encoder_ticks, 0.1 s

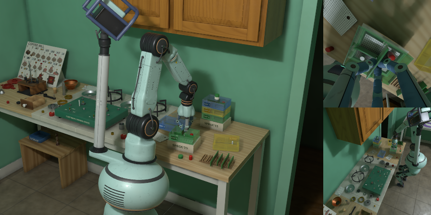R joints 13 -1 136 10 35 62, 285 -55 107, 1 6 -100, 13 -99 -5, 1, tips 0 -9 147, 6 6 145, -6 5 145. Torso joints 212. Base. Camera -1469 -986 1116, 78 48 -41, 52 -85 0
2197,2038,3596,2159,2449,2749,1,0,-9,147,6,6,145,-6,5,145,212,0,0,2048

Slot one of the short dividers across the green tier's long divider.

2197,2048,3600,2162,2435,2745,0,0,6,139,-8,-5,135,7,-4,135,212,0,0,2048
